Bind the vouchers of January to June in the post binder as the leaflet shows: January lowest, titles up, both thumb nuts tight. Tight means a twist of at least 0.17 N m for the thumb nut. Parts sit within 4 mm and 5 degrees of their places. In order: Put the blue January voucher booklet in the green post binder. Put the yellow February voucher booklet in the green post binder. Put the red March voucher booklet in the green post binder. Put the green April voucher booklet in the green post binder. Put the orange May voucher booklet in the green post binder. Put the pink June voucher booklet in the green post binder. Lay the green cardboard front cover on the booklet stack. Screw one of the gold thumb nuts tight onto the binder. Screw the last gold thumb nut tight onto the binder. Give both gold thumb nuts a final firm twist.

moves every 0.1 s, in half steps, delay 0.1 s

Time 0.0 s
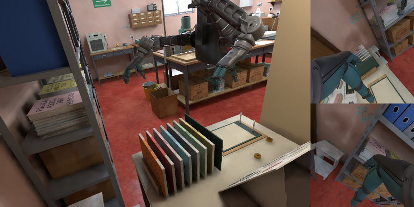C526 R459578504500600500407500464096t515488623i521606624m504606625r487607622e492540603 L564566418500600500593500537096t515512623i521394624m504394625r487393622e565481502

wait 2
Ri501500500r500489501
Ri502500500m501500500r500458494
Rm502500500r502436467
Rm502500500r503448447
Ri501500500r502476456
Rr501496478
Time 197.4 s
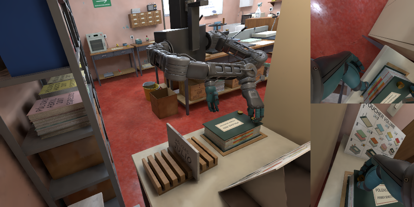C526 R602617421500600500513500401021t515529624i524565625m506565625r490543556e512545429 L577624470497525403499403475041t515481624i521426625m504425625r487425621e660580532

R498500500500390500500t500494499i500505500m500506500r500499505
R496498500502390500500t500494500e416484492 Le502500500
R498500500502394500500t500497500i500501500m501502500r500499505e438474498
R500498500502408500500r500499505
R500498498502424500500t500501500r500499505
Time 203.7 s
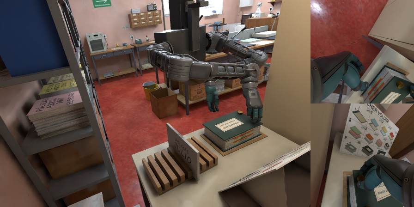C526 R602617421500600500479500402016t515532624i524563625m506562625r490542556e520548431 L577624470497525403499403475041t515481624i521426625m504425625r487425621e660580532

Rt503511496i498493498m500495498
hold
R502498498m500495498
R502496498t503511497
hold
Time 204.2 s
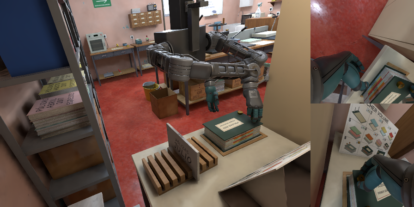C526 R602617421500600500479500402017t515531624i523564625m506562625r490543555e520548431 L577624470497525403499403475041t515481624i521426625m504425625r487425621e660580532

Rt503513496
Rt503515496i499492498m500494498
Rt503517494i499491497m500493497
R502496498500498500500t502509498i499495499m500496499
R502498498500494500500t500501500i500499500m500499500
R502498496500474500500t500498500i500502500m500502500
R502498498500434500500t500496500i500504500m500504500
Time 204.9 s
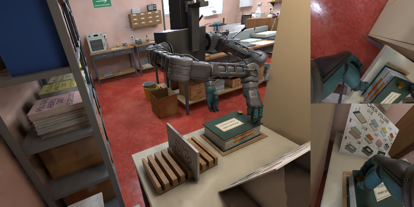C526 R602617421500600500483500401018t515530624i524564625m506562625r490543555e518547431 L577624470497525403499403475041t515481624i521426625m504425625r487425621e660580532

R500498500500402500500t500495500i500506500m500507500r500499502e416480478
R496498500500388500500t500494500m500508500r500498506
R496498500500388500500t500496500m500505500r500497507e410482488 Le502500500
R498500502502394500500m500502500r500498507
R500500502502402500500r500499505e448474500
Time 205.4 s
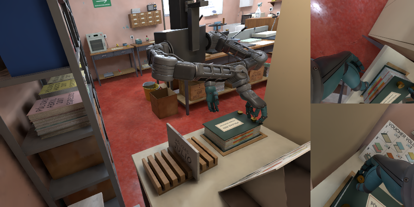C526 R602616421499600499566500424032t515523624i524570625m506571625r490541561e497543427 L577624470497525403499403475041t515481624i521426625m504425625r487425621e660580532

R498502500502418500500
R498500498502430500500r500500502
R498500498502436500500
R500500498500438500500
R500500500500438500500e506518498
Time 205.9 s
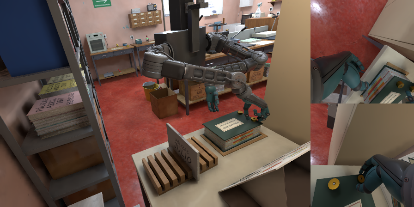C526 R602616421499600500599501489033t515523624i524570625m506571625r490540566e492541427 L577624470497525403499403475041t515481624i521426625m504425625r487425621e660581531

R500502500502438500500e508524498
R502502500502436500500
R502502500500428500500
R502500500500418498500
R500500498500410500500e566534506
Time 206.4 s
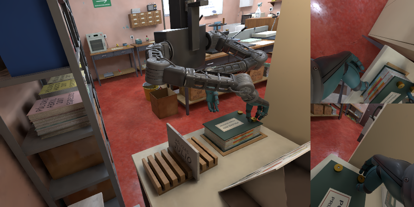C526 R602616421499600500587501549033t515523624i524570625m506571625r490540566e498551427 L577624470497525403499403475041t515481624i521426625m504425625r487425621e660580532

R500502498500398500500
R502500500500390500500e610514522
R504502502500388500500
R504502500500386502500
R502504500498386502500
